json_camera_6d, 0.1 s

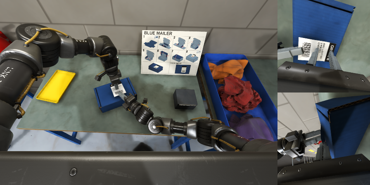R -111 11 759, -68 -52 52, 7 66 75, 0. L -146 -46 792, 0 53 85, -39 -78 49, 34. Base. Head 0 58. Camera 746, 0 -53 -85
{"right": {"position": [-0.111, 0.011, 0.759], "rotation": [0.733, -0.544, 0.407, 0.069, 0.655, 0.752], "gripper": 0.000}, "left": {"position": [-0.146, -0.046, 0.792], "rotation": [-0.920, 0.332, -0.209, -0.392, -0.778, 0.490], "gripper": 0.034}, "base": [0.000, 0.000, 0.000], "head": [0.001, 1.013]}

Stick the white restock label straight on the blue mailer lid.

{"right": {"position": [-0.111, 0.011, 0.759], "rotation": [0.733, -0.545, 0.407, 0.069, 0.655, 0.752], "gripper": 0.000}, "left": {"position": [-0.146, -0.040, 0.802], "rotation": [-0.920, 0.332, -0.208, -0.392, -0.779, 0.489], "gripper": 0.034}, "base": [0.000, 0.000, 0.000], "head": [0.002, 1.013]}
